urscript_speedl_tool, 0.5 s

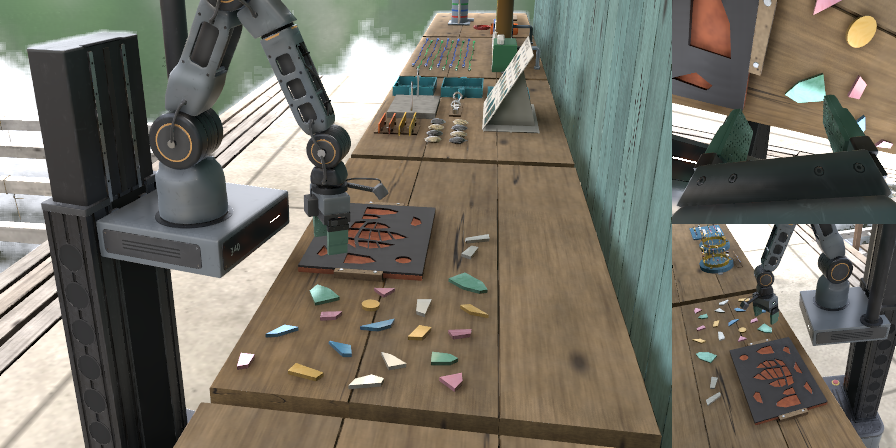R -21 580 1337, -1 100 1, 31 1 -95, 81. Base. Camera 1506, -1 38 92, 100 2 0

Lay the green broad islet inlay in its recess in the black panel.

speedl(in_tool([-0.055, 0.046, 0.120, 0.00, 0.00, -0.19]), a=5)
rq_move(35)
set_base([0.000, 0.000, 0.000])
